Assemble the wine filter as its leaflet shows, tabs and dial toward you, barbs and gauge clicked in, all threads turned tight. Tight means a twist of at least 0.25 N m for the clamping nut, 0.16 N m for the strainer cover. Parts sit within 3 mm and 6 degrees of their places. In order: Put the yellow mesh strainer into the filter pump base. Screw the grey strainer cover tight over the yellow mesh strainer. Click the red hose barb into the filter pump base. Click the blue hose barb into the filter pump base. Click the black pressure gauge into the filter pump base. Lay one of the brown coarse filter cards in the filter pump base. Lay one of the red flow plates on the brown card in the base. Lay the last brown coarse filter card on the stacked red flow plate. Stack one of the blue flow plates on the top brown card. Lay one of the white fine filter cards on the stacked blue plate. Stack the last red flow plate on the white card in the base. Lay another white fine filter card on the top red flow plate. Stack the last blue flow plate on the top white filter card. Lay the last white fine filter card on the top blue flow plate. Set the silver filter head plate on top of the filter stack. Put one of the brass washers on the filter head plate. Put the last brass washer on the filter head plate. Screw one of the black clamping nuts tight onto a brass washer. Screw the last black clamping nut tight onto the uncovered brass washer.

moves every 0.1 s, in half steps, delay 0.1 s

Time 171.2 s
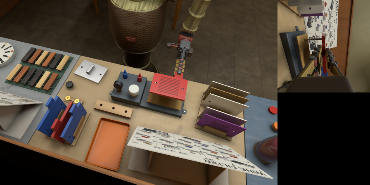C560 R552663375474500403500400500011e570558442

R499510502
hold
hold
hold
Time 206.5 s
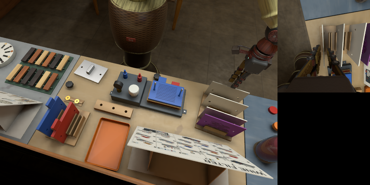C560 R609653354500600500462500408019e555525425

hold
hold
R499516504
R499534504
R499544504
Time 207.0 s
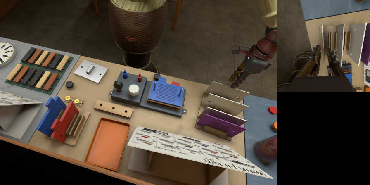C560 R609654354500600500462500408019e555525425

R500534500
R498520503
hold
hold
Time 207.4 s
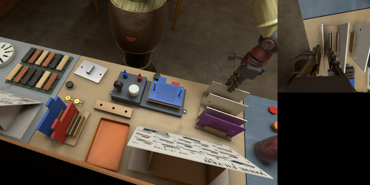C560 R609662354500600500462500408019e557529422

R499494502
hold
hold
hold
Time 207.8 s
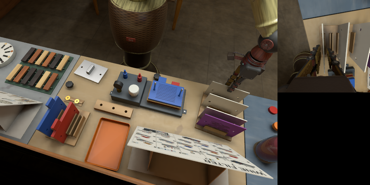C560 R609662354500600500462500408019e557529422

hold
R498496503500500500481
hold
hold
hold
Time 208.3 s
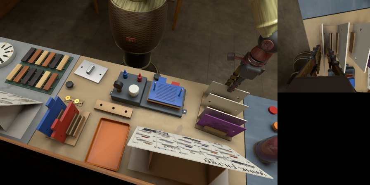C560 R609662354500600500462500408016e557529422

hold
hold
hold
hold
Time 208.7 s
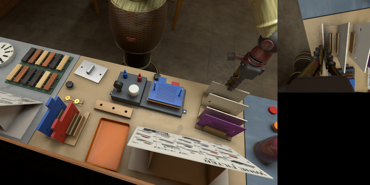C560 R609662354500600500462500408003e557529422

hold
hold
R498484503
R498466503
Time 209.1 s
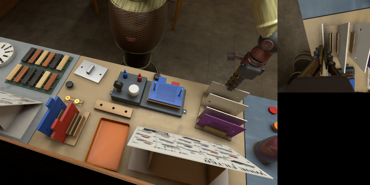C560 R609662354500600500462500408003e557529422

R499444502
R498434503
R494438505500500497500
R487454505497498493500
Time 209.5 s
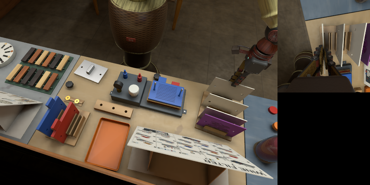C560 R609652354500600500462500408003e555525425

R470470508496496485500
R451478514497494473500
R431478525493494465500
R421474535487494464500
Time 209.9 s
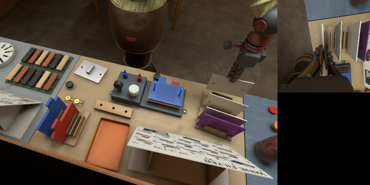C560 R602646356514599498465503406003e547516429

R418470547479494471500
R421466556471496479500
R422462565467498491500
R423458573466500500500
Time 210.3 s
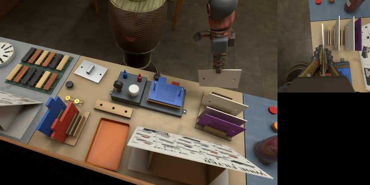C560 R586641365533593482468493406003e531501440

R432462567469502505500e459456586
R445474554474502506500e471472568
R456484538477504508500
R459492530476504510500
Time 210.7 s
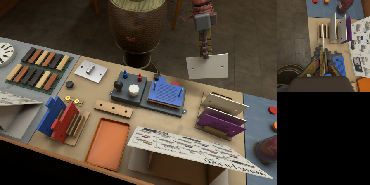C560 R573634377531587462467473410003e521491459

R460494525472506515500
R458498524469508520500
R464500516467510523500
R470504508470510525500
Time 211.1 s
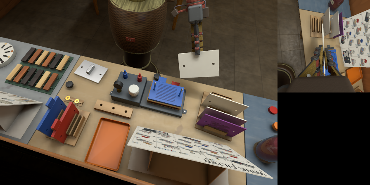C560 R565633382519581444467452419003e517492471

R470508504473510527500
R470510501473510527500
R470512501473512527500
R470512501473512527500
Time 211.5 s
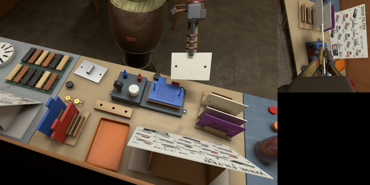C560 R559635382501570429473431432003e524494470

R471514496472512529500
R471518492470510528500
R469522488470510525500
R469524485468508521500
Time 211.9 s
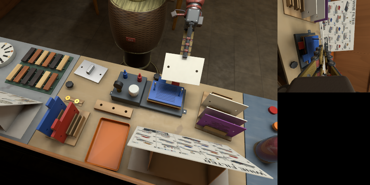C560 R553639380483553417484415449003e537502463

R468526482464506519500
R470528481462504515500
R471528479462500512500
R473530476461498509500
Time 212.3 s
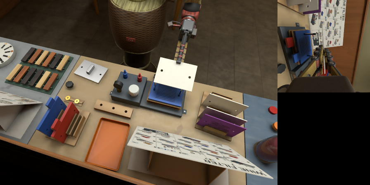C560 R547645376474529408494404472003e551518453

R475532477463498508500
R478534482468498507500
R484536488477498505500
R489536495486498502500
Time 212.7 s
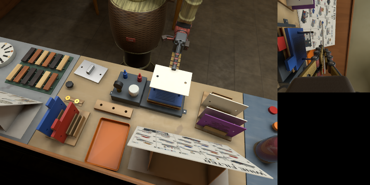C560 R543652372474505404500400495003e559541441

R494534498
R497526500497500500500
R499512502
hold
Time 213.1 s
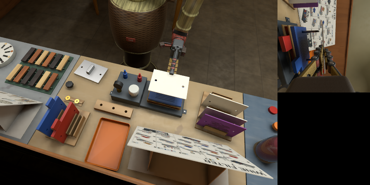C560 R542659371475500403501400500003e562553436

hold
hold
hold
R499500502
R499504502
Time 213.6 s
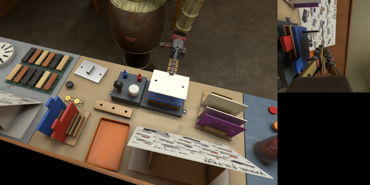C560 R542659371475500403500400500003e562554436

R496508502
R496508502
R498506503
R499504502
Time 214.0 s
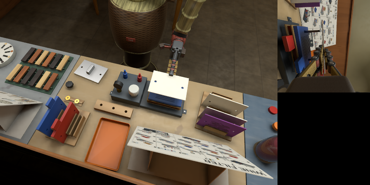C560 R542661371475500403500400500003e562556435

R499504502
R499506502
R498508503
R498508503
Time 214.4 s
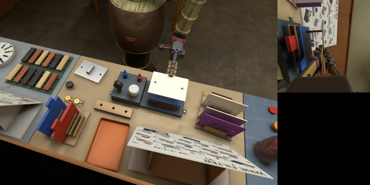C560 R542662371474500403500400500003e563557435

R498510503503500500500
R499508502507500497500
R500508503507500497500
R499504502506500499500
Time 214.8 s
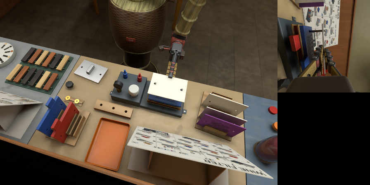C560 R542665371474502403500400498003e563559435

hold
hold
R499510502508500496500
R499520502516500494500
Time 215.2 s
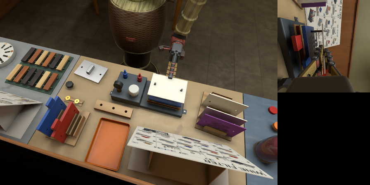C560 R542666371474505403499400495003e563558435

R499522502518500496500
R499516502515500496500
R498510503
Re479496519
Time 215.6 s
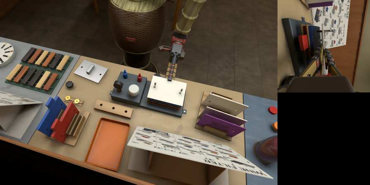C560 R542670370475516405496401485003e562555435

R498498503
Re484498513
hold
hold
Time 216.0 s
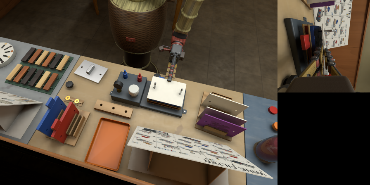C560 R542671370475517405496401484003e560554436

R500496503500498500513
hold
hold
hold
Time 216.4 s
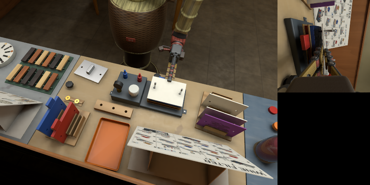C560 R542671370475517405496401483005e560554436

hold
hold
R500496507
R508490540
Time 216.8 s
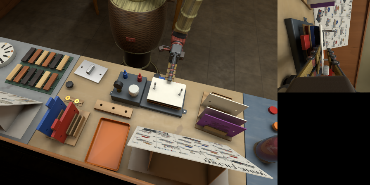C560 R542671371475517405496401483019e560554436

R517482576500502497500
R515474586501502488500
R497472566503504478500
R450468518509508470500
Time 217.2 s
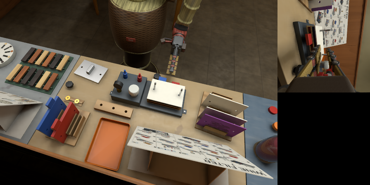C560 R545668384476519405491402483019e565551446

R408464474516510467500
R382464445521512471500
R378464440522514476500
R381466440523516482500
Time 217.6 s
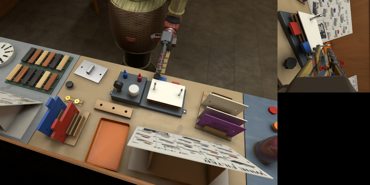C560 R527662378475535410469409473019e548535442

R384466439523516485500
R382468438523516485500
R383468437523518485500
R383468434523518482500
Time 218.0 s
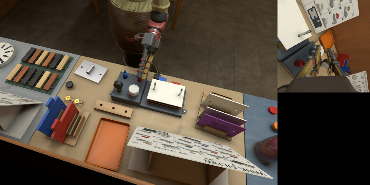C560 R503656365471552420456418463019e521518439

R384468432521520478500
R384470432521522471500
R387472432520524465500
R388472430520524455500
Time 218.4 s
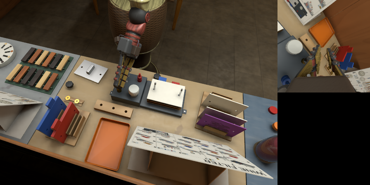C560 R479651351471569434437434459019e502508441

R392476431519526450500
R408478440518524451500
R427484451517522456500
R440488457516520460500
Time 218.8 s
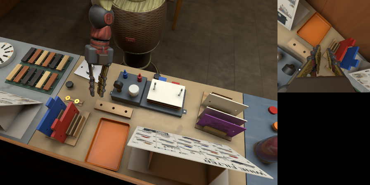C560 R459647337486584448413464465019e487506439

R436490455521524461500
R431488449528528461500
R425486447534532463500
R422486444535538471500
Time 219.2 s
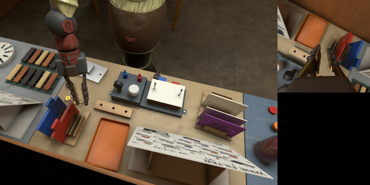C560 R445645327503593464402495479019e474510428

R420488443538544485500
R422488444537546497500
R427492448534544504500
R435496454527542510500
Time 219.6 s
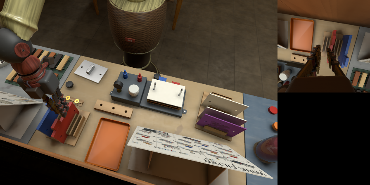C560 R428643315505599488401507510019e464526414

R456512469519530508500
R482528484509516504500
R497524498
R503508502
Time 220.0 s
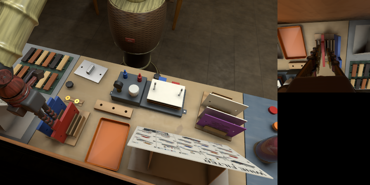C560 R420647309501600500404500528019e460545403

hold
hold
hold
hold
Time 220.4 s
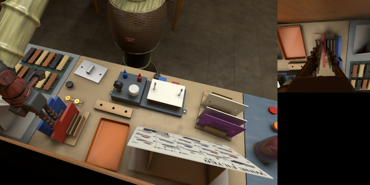C560 R420647309500600500404500528019e460546403

hold
hold
hold
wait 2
R503496502
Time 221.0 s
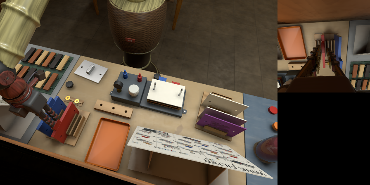C560 R420647309500600500404500528019e460546403

hold
hold
hold
R503516502
R503536502
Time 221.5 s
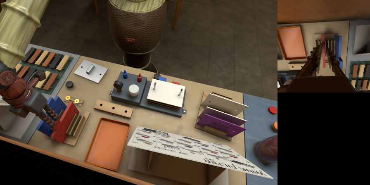C560 R420647309500600500404500528019e460546402

R503548502
R502540501
R500522503
hold
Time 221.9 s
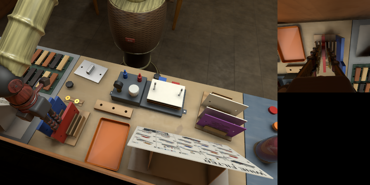C560 R420656308500600500404500528019e460550401

hold
R502496504
hold
hold
